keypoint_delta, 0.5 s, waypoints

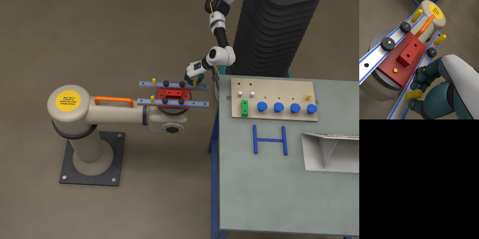R 108 1594 1065, 4 100 4, -100 4 -4, 13, tips 15 30 124, 24 57 125, 6 60 125, -10 43 56, -22 42 51. Base. Camera 2524, 2 88 47, 100 -2 0

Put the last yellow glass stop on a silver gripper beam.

R562469493506500518489500486t500497500i500511500m500506500r500498506l501498506 B500500500
